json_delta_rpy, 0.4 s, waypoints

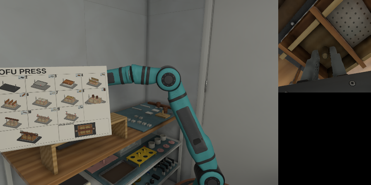R 647 542 87, 0 0 -100, -36 -93 0, 22. Base. Camera -340 890 489, 73 -65 -22, -66 -75 1

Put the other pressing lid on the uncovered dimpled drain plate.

{"arm": {"position": {"x": -10.5, "y": -53.4, "z": 74.1}, "rotation": {"roll": 0.0, "pitch": 0.0, "yaw": -0.7}}, "base": {"forward": 0.0, "left": 0.1, "turn_left": 0.0}}
